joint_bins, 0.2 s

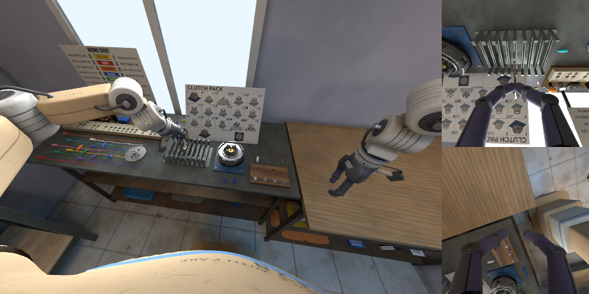R joints 111 46 -117 112 -73 8 -3, 362 -323 992, 0 0 -100, -92 38 0, 27, tips 0 -22 146, 0 22 146. L joints 84 39 -89 99 -68 -31 54, 520 253 979, 51 -3 -86, 0 100 -4, 0, tips 0 6 145, 0 -7 146. Torso joints 575. Base. Head 8 49. Camera 96 10 1441, 64 9 -76, 14 -99 0

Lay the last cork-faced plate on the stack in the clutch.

125 128 127 127 130 125 127 56 128 128 128 128 128 128 137 145 140 148 124 140 142 0 128 128 128 128 128 128 133 128 128 128 128 128
